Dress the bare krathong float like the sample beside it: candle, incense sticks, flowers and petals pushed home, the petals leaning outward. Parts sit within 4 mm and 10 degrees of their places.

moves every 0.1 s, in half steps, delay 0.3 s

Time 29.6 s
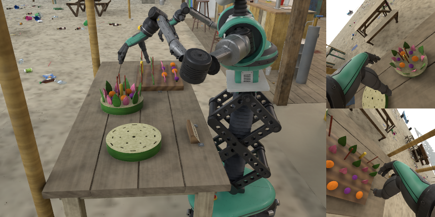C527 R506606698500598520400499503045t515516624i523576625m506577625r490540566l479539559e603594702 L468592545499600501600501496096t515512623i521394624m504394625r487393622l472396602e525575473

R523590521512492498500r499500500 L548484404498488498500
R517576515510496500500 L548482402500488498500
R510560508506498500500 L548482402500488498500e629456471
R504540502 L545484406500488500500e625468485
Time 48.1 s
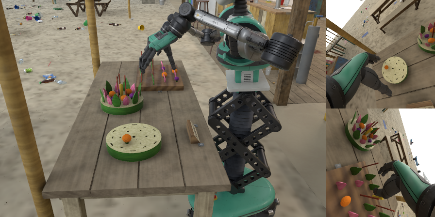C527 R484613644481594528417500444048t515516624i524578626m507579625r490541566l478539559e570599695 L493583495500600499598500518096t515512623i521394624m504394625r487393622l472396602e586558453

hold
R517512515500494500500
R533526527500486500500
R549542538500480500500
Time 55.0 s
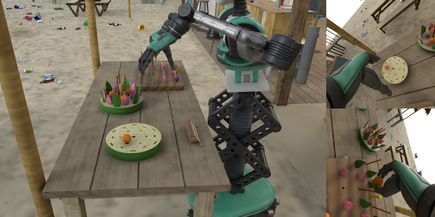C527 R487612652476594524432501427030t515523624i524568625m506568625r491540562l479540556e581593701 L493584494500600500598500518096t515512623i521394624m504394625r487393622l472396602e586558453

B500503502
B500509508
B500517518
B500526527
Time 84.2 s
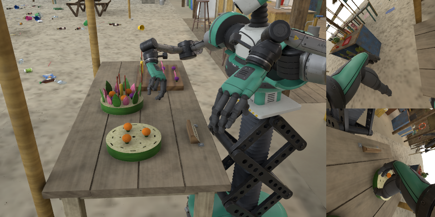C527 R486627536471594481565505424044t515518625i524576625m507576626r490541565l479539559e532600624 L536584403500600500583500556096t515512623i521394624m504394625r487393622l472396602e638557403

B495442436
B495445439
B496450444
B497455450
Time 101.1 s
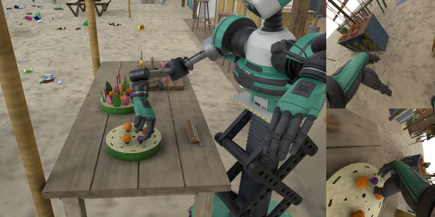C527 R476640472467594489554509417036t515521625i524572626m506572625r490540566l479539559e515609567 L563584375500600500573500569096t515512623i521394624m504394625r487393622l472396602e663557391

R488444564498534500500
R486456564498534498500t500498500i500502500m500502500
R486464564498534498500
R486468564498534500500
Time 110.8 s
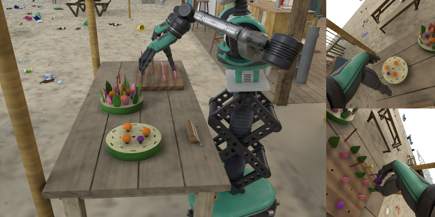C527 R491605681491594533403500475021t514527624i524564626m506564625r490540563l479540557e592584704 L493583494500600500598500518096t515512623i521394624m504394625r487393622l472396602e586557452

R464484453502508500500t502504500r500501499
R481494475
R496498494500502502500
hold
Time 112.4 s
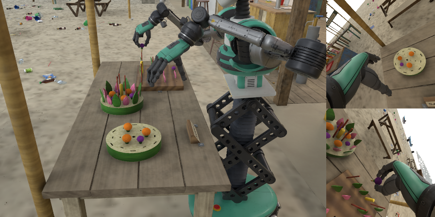C527 R466597630489594533404500471021t516527625i524564626m506564625r490541562l479540557e548594671 L503584461500600500595500531096t515512623i521394624m504394625r487393622l472396602e601557433

B498558562
B498556559
B499552555
B499547551
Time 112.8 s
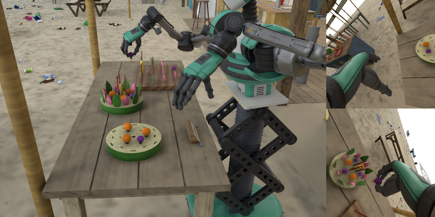C527 R456597582484594531411500454021t515528624i524564626m506564625r490541562l479540557e529593637 L523584422500600500588500548096t515512623i521394624m504394625r487393622l472396602e624557412

B499541544
B500535536
B500526527
B500517519
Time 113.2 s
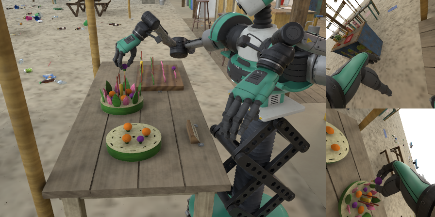C527 R455596536479594528420500440021t515528624i524564626m506564625r490541562l479540557e518593602 L547584389500600500579500561096t515512623i521394624m504394625r487393622l472396602e649557397

B500508509
hold
hold
hold
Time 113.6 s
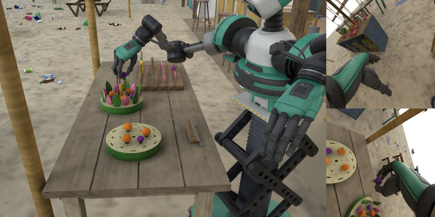C527 R458596512476594526426500433021t515528624i524564626m506564625r490541562l479540557e514593584 L562584374500600500573500568096t515512623i521394624m504394625r487393622l472396602e662557390

hold
hold
R499498474500504500500
R496500450500508500500
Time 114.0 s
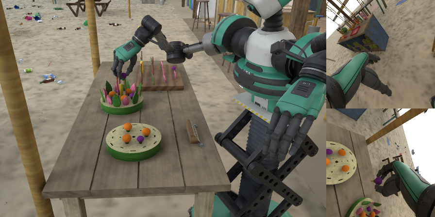C527 R457597512476594525426499433021t515528624i524564626m506564625r490541562l479540557e514593583 L562583374500600500573500568096t515512623i521394624m504394625r487393622l472396602e663557390

R495510428500510500500
R493522416500512500500
R493542416500512500500
R495560424498510502500
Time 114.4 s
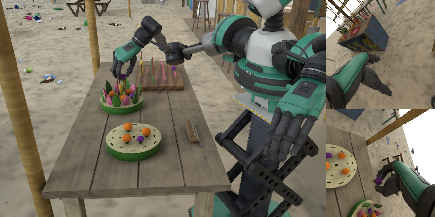C527 R457596507477594526424500435021t515528624i524564626m506564625r490541562l479540557e511594578 L562583374500600500573500568096t515512623i521394624m504394625r487393622l472396602e663557390

R496578440498508502500
R496586456498506500500
R497592470500504500500
R499592480500504502500
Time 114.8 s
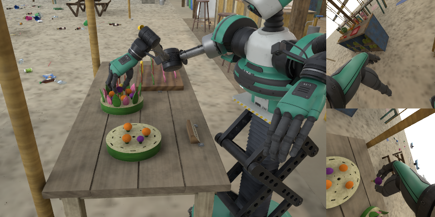C527 R456605490480594528419500442021t515528624i524564626m506564625r490541562l479540557e507598562 L562584374500600500573500568096t515512623i521394624m504394625r487393622l472396602e663557390

R498584488
R498570494
R498554498
R500538500
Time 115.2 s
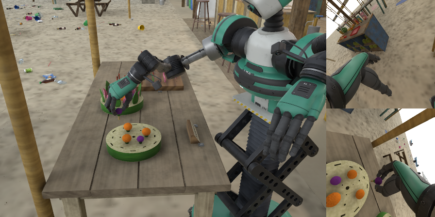C527 R455624482481594529416500445021t515528624i524564626m506564625r490541562l479540557e510605558 L562584374500600500573500568096t515512623i521394624m504394625r487393622l472396602e663557390

R502520500
hold
R500500500
hold
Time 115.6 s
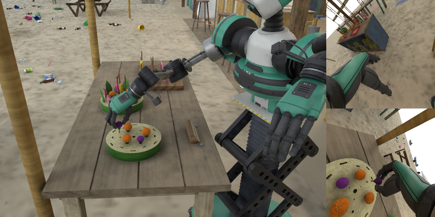C527 R455637481480594529416499445021t515528624i524564626m506564625r490541562l479540557e513609559 L562583374500600500573500568096t515512623i521394624m504394625r487393622l472396602e663557390

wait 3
R504506500500500496500
R508512498498500494500e498498502
R506512498
R498508502500500498500
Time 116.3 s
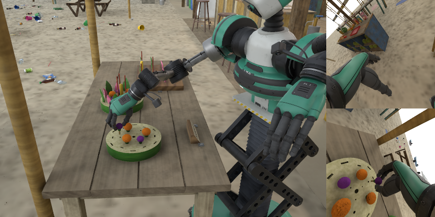C527 R455638481480594529416499445021t515528624i524564626m506564625r490541562l479540557e513610559 L562583374500600500573500568096t515512623i521394624m504394625r487393622l472396602e663557390

R496508504
R494506504
R494506504
R494506502
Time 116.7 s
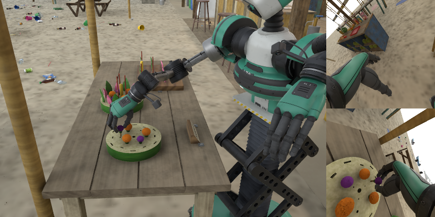C527 R455640481483594529416502445021t515528624i524564626m506564625r490541562l479540557e513609560 L562583374500600500573500568096t515512623i521394624m504394625r487393622l472396602e663557390

R498510500
R502512500
R502514500
R502516500
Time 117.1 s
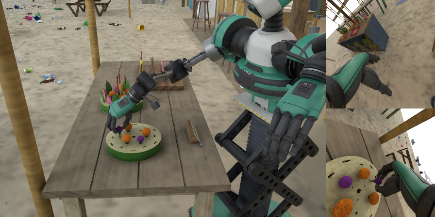C527 R454642482483594528416502445021t515528624i524564626m506564625r490541562l479540557e513610560 L562583374500600500573500568096t515512623i521394624m504394625r487393622l472396602e663557390

R502516498
R502512498
R500506500
hold
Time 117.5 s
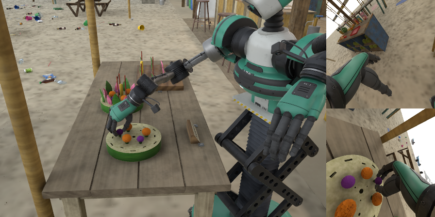C527 R455645482483594529416502445021t515528624i524564626m506564625r490541562l479540557e514611560 L562583374500600500573500568096t515512623i521394624m504394625r487393622l472396602e663557390

hold
hold
hold
R500500500t500502500i500498500
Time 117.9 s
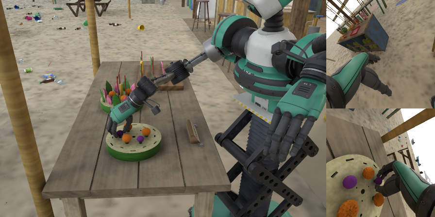C527 R455646482483594529416502445021t515528624i524564626m506564625r490541562l479540557e514611560 L562583374500600500573500568096t515512623i521394624m504394625r487393622l472396602e663557390

R500498500t500501500i500500501m500500501
Rt500499500i500501500m500501500
R500498500t500498500i500502500m500502500
Rt500497500i500503499m500503499
Rt500497500i500503500m500503500
Rt500496500i500506500m500506500r500500502l500500501
hold
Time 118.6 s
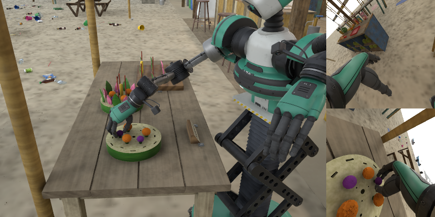C527 R455646482483594529416502445025t514526624i524566626m506565625r490541562l479540557e514611560 L562584374500600500573500568096t515512623i521394624m504394625r487393622l472396602e663557390

Rm500504500l500500502
R500496500r500500502
R500478502
R502454502l500499501
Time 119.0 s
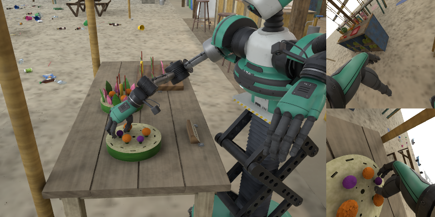C527 R455646482483594529416502445034t514522624i524572626m506571625r490541564l478540558e514611560 L562583374500600500573500568096t515512623i521394624m504394625r487393622l472396602e663557390

R502432504r500499501
R502416506500502500500
R503404514500504500500
R507402522500506500500
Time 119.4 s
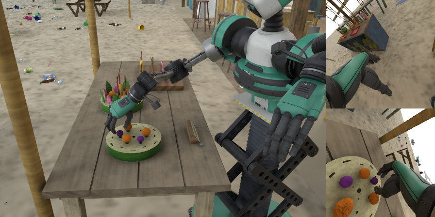C527 R455640482483594528416501445036t514522624i524572626m506572625r490541565l478539559e514610560 L562583374500600500573500568096t515512623i521394624m504394625r487393622l472396602e663557390

R513406538500512500500l501500500e484466511
R516414553502516500500t501498500i499502499m500502500
R519432571502522500500
R523454585500526500500
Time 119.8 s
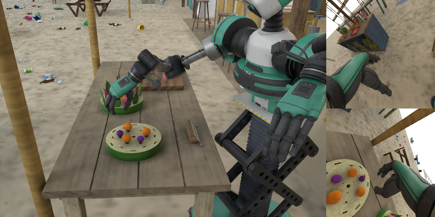C527 R456620485484594528414501448036t514522624i524572626m506572625r490540566l478539560e510605560 L562584374500600500573500568096t515512623i521394624m504394625r487393622l472396602e663557390

R523478593500530500500i500501500
R523496593500530500500
R521508581502526500500
R516514563502520500500
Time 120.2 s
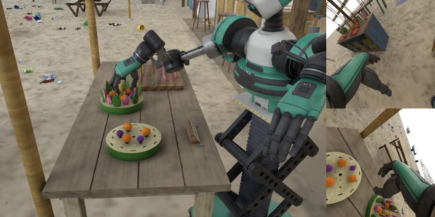C527 R461606501488594531407500463039t515520624i523574625m506574625r490540566l479539560e509600566 L562584374500600500573500568096t515512623i521394624m504394625r487393622l472396602e663557390

R509510534
R504504512
hold
hold
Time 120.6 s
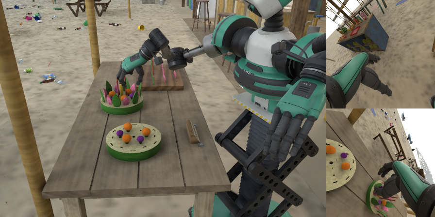C527 R465608517493594533402500479039t515520624i524574625m506574625r490540566l479539560e514600578 L562583374500600500573500568096t515512623i521394624m504394625r487393622l472396602e663557390

B500499499
B500495495
B499487487
B499477476
B498468466
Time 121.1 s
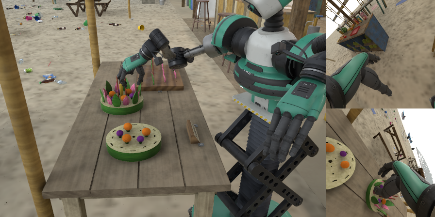C527 R465608517493594533402500479039t515520624i524574625m506574625r490540566l479539560e515600579 L562584374500600500573500568096t515512623i521394624m504394625r487393622l472396602e663557390

B498460458
B497453451
B496448445
B495444441
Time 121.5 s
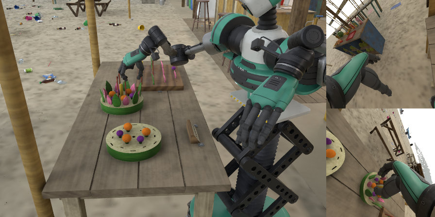C527 R463608538496594534401500487039t515520624i524574625m506574625r490540566l479539560e517600593 L549584387500600500578500562096t515512623i521394624m504394625r487393622l472396602e653557395

B495442438
B495441437
B495441437
B496443439
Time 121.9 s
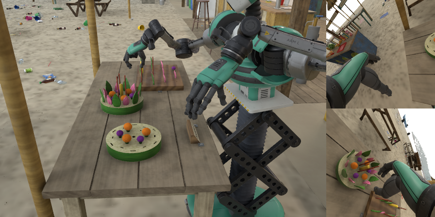C527 R465608583501594534400500504039t515520624i524574625m506574625r490540566l479539560e526600626 L524584420500600500588500548096t515512623i521394624m504394625r487393622l472396602e629557409

B496446443
B496452449
B497458456
B498466463
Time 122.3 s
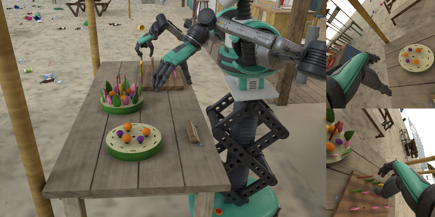C527 R475608631508594533402500522039t515520624i524574625m506574625r490540566l479539560e544600662 L503583460500600500595500531096t515512623i521394624m504394625r487393622l472396602e604557430

B499474472
B499483482
hold
hold
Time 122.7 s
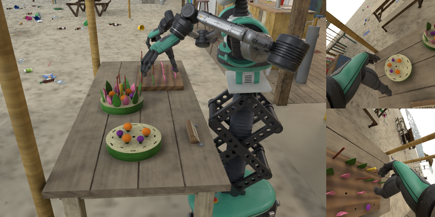C527 R487608663511594531406500534039t515520624i524574625m506574625r490540566l479539560e561600686 L494583490500600499598500519096t515512623i521394624m504394625r487393622l472396602e589557448

hold
hold
hold
hold
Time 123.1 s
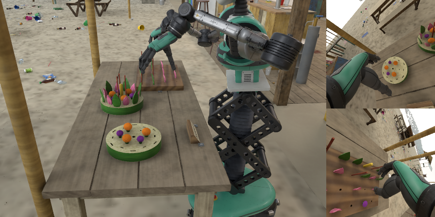C527 R490608667512594531407500536039t515520624i524574625m506574625r490540566l479539560e565600692 L493583494500600500598500517096t515512623i521394624m504394625r487393622l472396602e586557452

R519508521500508500500
R537516537500516500500
R554528552500520500500
R562536562500524500500
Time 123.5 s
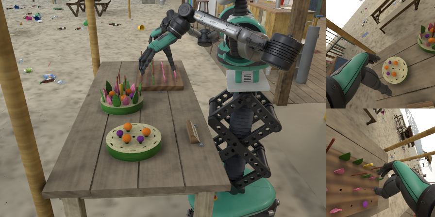C527 R490608667512594531407500536040t515520624i524574625m506574625r490540566l479539560e565600692 L493583494500600500598500517096t515512623i521394624m504394625r487393622l472396602e586557452

R566546566502526500500
R564556564502526500500
R556568556500524500500
R548574546500520500500e567452520
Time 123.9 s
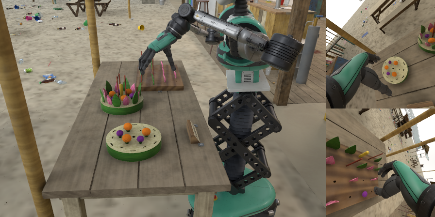C527 R502615679517594529414500551040t515520624i524574625m506574625r490540566l479539560e578598697 L493583494500600500598500517096t515512623i521394624m504394625r487393622l472396602e586557452

R535576531500514500500e544464512
R519570519500510500500e524490503
R508558508e508508496
R502542504
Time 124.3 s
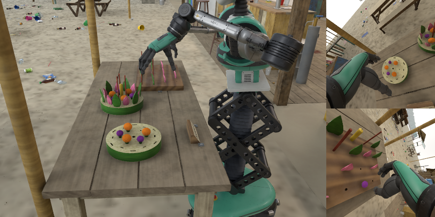C527 R514630690521594527423499564040t515520624i524574625m506574625r490540566l479539560e596590703 L493583494500600500598500517096t515512623i521394624m504394625r487393622l472396602e586557452

R500522502
R500508500
hold
hold
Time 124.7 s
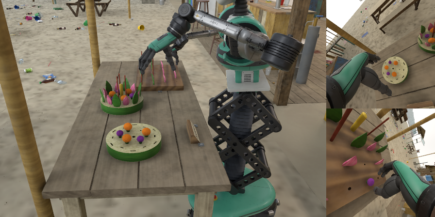C527 R515641692522594526425499567040t515520624i524574625m506574625r490540566l479539560e599590703 L493583494500600500598500517096t515512623i521394624m504394625r487393622l472396602e586557452

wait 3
R502500492500500498500
R503502486
R500508490
R500514496
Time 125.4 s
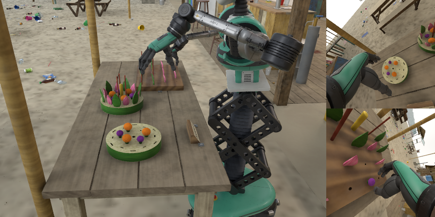C527 R515641692522594526425499567040t515520624i524574625m506574625r490540566l479539560e599590703 L493583494500600500598500517096t515512623i521394624m504394625r487393622l472396602e586557452

R502520500
R500524500t500502500i500498500m500497500
R500522500t500504500i500496500m500496500
R500518500
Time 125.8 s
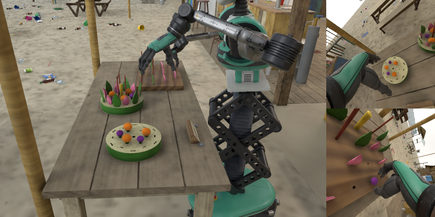C527 R516644690523594526425500566040t515520624i524574625m506574625r490540566l479539560e599593702 L493584494500600500598500517096t515512623i521394624m504394625r487393622l472396602e586557452

R500510500t500502500i500499500m500499500r500500499l500500499
R500504500t500502500m500499500r500500498l500500498
Rt500499500r499500500l500500501
Rt500501500i500499500m500499500r500500499l500500499
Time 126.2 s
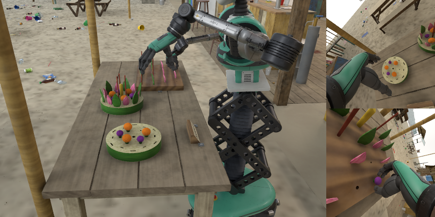C527 R516648690523594526425500566032t515523624i524571625m506570625r490540566l479539560e599594701 L493583494500600500598500517096t515512623i521394624m504394625r487393622l472396602e586557452

Rm500498500r500500501l500500501
Rt500503500i500496500m500495500
Rt500503500
Rt499503500i500496500m500495500
Rt499503500i500496500m500495500
Rt500503500i500496500m500495500
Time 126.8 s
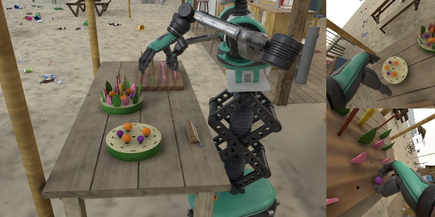C527 R516648690523594526425500566028t516525624i524569625m506567625r490540566l479539559e599595701 L493583494500600500598500517096t515512623i521394624m504394625r487393622l472396602e586557452

Rt500499500i500496500m500501500
Ri500496500
Rt500503500i499500500m500497499
Rr500501498l500500499
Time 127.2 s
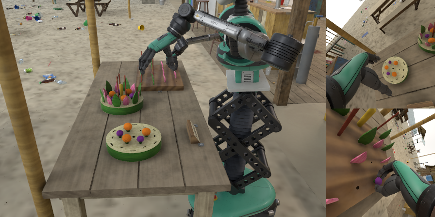C527 R516648690523594526425500566022t515527624i524565625m506563626r490540566l479539559e599595701 L493583494500600500598500517096t515512623i521394624m504394625r487393622l472396602e586557452

Ri500500499l500500498
Rt500503499r500500498
Rr500500498l500500498
Ri500499500
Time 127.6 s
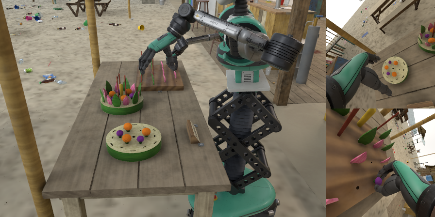C527 R516648690523594526425500566022t515526625i523564625m506562626r490540565l479539559e599595701 L493583494500600500598500517096t515512623i521394624m504394625r487393622l472396602e586557452

R500498500
R500488500
R500476498
R502466498
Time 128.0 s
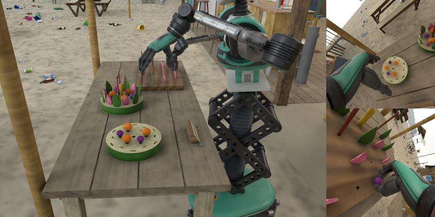C527 R516648690523594526425500566022t515527624i524564625m506562626r490541563l478539557e599595701 L493583494500600500598500517096t515512623i521394624m504394625r487393622l472396602e586557452

R500458498
R498444496500496498500
R494430488500492498500
R485422473500484500500
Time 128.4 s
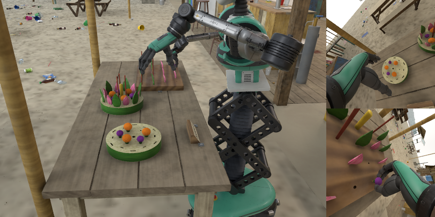C527 R516643690523594526425500566022t515526624i524564625m506562626r490541562l478539557e599593702 L493583494500600500598500517096t515512623i521394624m504394625r487393622l472396602e586557452

R475420459500476500500
R470430449500470500500
R468444443500466500500
R468456441500464500500
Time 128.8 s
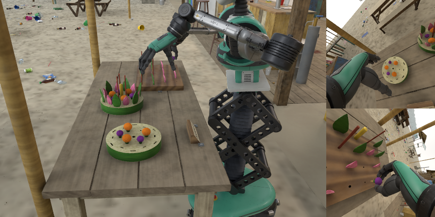C527 R513628686520594528420500560022t515526624i524564625m506562626r490541562l478539557e597591703 L493583494500600500598500517096t515512623i521394624m504394625r487393622l472396602e586557452

R468466443500466500500
R470474447500468500500
R472480455500472500500
R483490471500484500500
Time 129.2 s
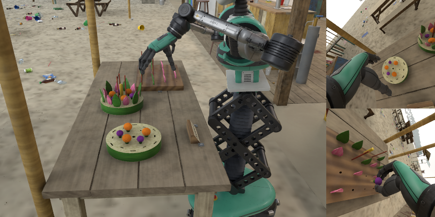C527 R506616674513594532407500538022t515526624i524564625m506562626r490541562l478539557e587595701 L493583494500600500598500517096t515512623i521394624m504394625r487393622l472396602e586557452

hold
hold
R502500502498500502500
hold
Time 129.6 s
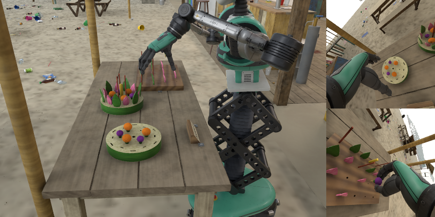C527 R501613666508594534403500523022t515526624i524564625m506562626r490541562l478539557e580599698 L493584494500600500598500517096t515512623i521394624m504394625r487393622l472396602e586557452

R500498500500500500500
hold
hold
B500501501
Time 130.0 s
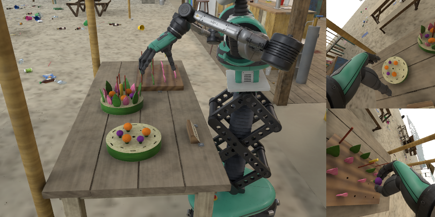C527 R501613666507594533403500523022t515526624i524564625m506562626r490541562l478539557e580598698 L493583494500600500598500517096t515512623i521394624m504394625r487393622l472396602e586557452

B500505505
R500500500 B500513513
B500522523
B500531532
